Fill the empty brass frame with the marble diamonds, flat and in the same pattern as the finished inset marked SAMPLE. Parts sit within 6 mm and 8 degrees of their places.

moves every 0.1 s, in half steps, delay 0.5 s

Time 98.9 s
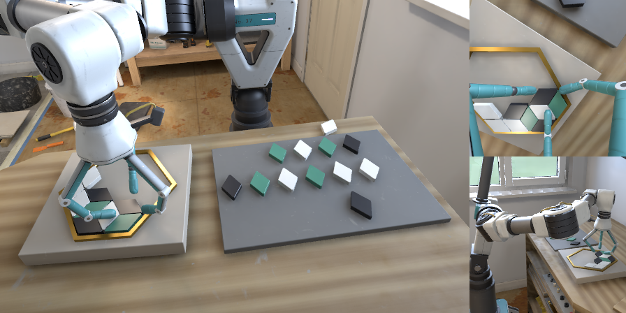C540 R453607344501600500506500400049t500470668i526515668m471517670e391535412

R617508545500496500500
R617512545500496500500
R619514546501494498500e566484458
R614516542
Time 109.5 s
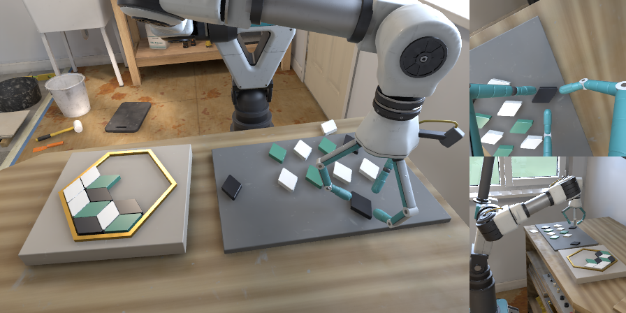C540 R552612344499600500428500430049t500470668i527515669m473515668e470527384

R501528503
R502522501
hold
hold
hold
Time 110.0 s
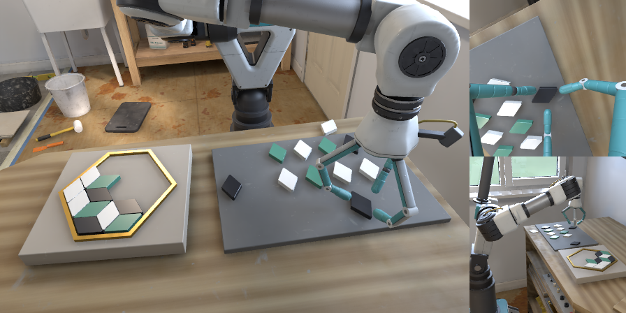C540 R552614344500600500428500431049t500470668i527515669m473515668e470527384

Rt500502499i497499498m503498499
Rt500508499i493496498m507496499
Rt500504500i498499500m502499500
Rt500503498i496497498m504498498
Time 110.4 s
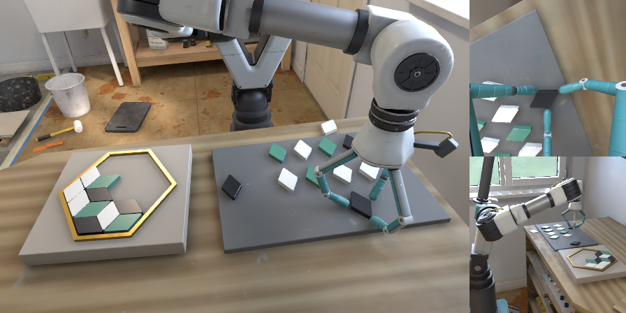C540 R552617344500600500428500431049t500470668i527515669m473515668e470529383

Rt500505496i492495496m508495496
Rt500509495i488493494m512493494
Rt500505498i492496497m507496497
Ri494497498
